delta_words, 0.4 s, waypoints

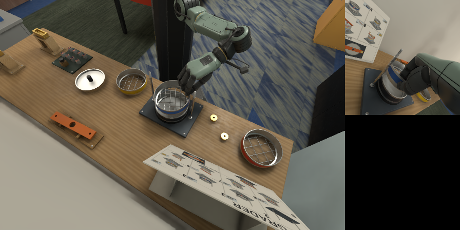R 70 527 420, -34 93 -13, -84 -37 -40, 0, tips 20 45 148, 27 64 150, 5 61 150, -16 68 145. Base. Camera 656, 0 87 50, 100 0 0

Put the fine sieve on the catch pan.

R down 6 tipaway 0t500517494i499488495m501494497r499498499 B500500499
